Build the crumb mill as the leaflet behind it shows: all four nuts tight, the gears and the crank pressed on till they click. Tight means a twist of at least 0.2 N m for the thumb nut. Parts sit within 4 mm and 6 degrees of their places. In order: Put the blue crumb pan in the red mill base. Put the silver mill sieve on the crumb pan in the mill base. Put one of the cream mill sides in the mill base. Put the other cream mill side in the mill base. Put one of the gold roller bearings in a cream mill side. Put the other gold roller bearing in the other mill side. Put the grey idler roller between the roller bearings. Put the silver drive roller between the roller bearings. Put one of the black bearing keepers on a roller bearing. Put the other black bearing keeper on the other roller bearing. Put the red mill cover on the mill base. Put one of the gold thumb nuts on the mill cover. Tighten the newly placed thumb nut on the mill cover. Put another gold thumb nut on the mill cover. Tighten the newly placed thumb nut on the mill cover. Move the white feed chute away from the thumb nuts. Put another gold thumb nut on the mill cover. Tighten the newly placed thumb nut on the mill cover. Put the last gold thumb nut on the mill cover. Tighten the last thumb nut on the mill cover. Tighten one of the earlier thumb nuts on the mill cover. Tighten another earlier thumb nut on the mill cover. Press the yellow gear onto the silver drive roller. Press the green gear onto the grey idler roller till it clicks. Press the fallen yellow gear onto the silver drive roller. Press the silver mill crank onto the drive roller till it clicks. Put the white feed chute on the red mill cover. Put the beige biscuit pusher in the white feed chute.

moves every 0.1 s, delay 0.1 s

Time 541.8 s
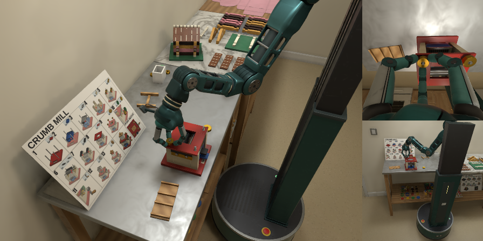C543 R493674410500600500576500564029t500478651i520512652m480511652e561639452

Rt500498501
Rt500498501
R500500500500490500500t500498501
R500500500500473500500m499501501
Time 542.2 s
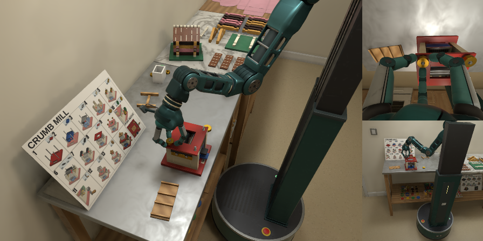C543 R493674410500600500573500569032t500476652i522513652m479512652e560639453

R499499501500461500500
R499499501500457499500
R500500500500457499500
R500500500500457500500
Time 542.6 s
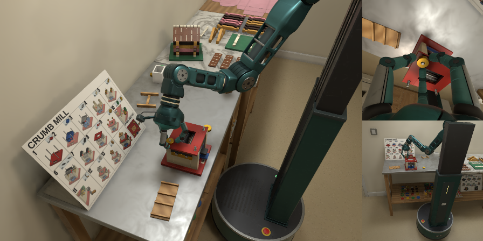C543 R493674411500600501512499599034t500475652i522513652m478513653e554635454

R499500500499467500500
R499499500499484500500
hold
hold
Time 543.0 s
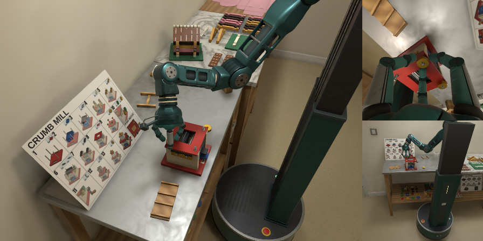C543 R493674410500600500489500599034t500475652i522513652m478513653e550632453

Rt500504501i497498501m505497500
hold
Rt500505500i496498500m505497500
Rt500506500i495497500m505497500
